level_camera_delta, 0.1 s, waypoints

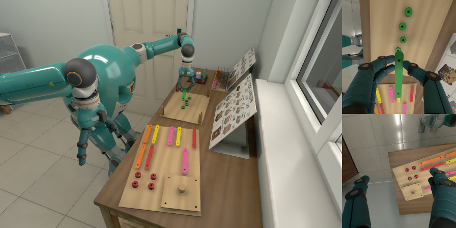R -215 415 426, 0 100 0, 38 0 93, 126, tips 0 -75 146, 12 74 147, -12 74 147. L 101 521 1019, 1 100 -1, 98 -1 -19, 14, tips 0 16 145, 12 -15 146, -12 -15 147. Base. Camera 666, 2 57 82, 100 -3 0

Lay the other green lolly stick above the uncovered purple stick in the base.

R500500500500500500500 L518500575500502500487t500493497i500506498m500506498 B500500500
